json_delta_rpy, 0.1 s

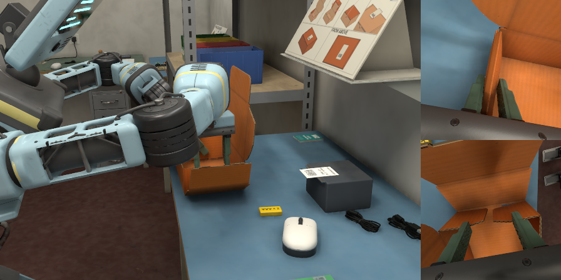R 557 -63 83, 3 1 -100, -100 5 -3, 64. L 593 155 37, 56 -3 -83, -10 -99 -3, 21. Base. Camera 291 -1000 474, 26 91 -32, 96 -28 -3

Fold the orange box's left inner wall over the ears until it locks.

{"left": {"position": {"x": 0.1, "y": 0.9, "z": -0.3}, "rotation": {"roll": -0.8, "pitch": 0.0, "yaw": 0.3}, "grip": 0.10}}
